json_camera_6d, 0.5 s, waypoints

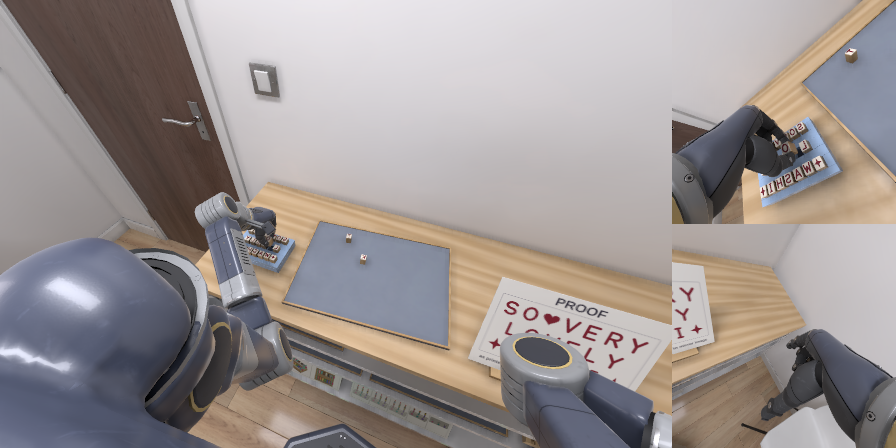R 537 346 284, 0 68 73, 98 -14 13, 72, tips 15 -12 123, 15 106 124, 6 44 75, -10 40 66, -22 39 60. L -197 43 808, 0 68 73, -36 68 -64, 6, tips 15 -31 124, 16 -60 126, 7 -45 64, -10 -41 58, -22 -41 52. Base. Head 32 47. Camera 701, 0 -68 -73
{"right": {"position": [0.537, 0.346, 0.284], "rotation": [-0.189, -0.719, 0.669, 0.982, -0.138, 0.129], "gripper": 0.072, "thumb": [0.015, -0.012, 0.123], "index": [0.015, 0.106, 0.124], "middle": [0.006, 0.044, 0.075], "ring": [-0.010, 0.040, 0.066], "little": [-0.022, 0.039, 0.060]}, "left": {"position": [-0.197, 0.043, 0.808], "rotation": [0.931, 0.269, -0.245, -0.364, 0.681, -0.636], "gripper": 0.006, "thumb": [0.015, -0.031, 0.124], "index": [0.016, -0.060, 0.126], "middle": [0.007, -0.045, 0.064], "ring": [-0.010, -0.041, 0.058], "little": [-0.022, -0.041, 0.052]}, "base": [0.000, 0.000, 0.000], "head": [0.560, 0.821]}

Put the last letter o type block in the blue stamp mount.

{"right": {"position": [0.537, 0.346, 0.284], "rotation": [-0.189, -0.719, 0.669, 0.982, -0.138, 0.129], "gripper": 0.072, "thumb": [0.015, -0.012, 0.123], "index": [0.016, 0.106, 0.124], "middle": [0.006, 0.044, 0.075], "ring": [-0.010, 0.041, 0.067], "little": [-0.021, 0.040, 0.061]}, "left": {"position": [-0.198, 0.054, 0.823], "rotation": [0.936, 0.259, -0.236, -0.351, 0.683, -0.640], "gripper": 0.000, "thumb": [0.015, -0.039, 0.122], "index": [0.017, -0.053, 0.124], "middle": [0.007, -0.045, 0.064], "ring": [-0.011, -0.042, 0.057], "little": [-0.021, -0.041, 0.053]}, "base": [0.000, 0.000, 0.000], "head": [0.559, 0.821]}
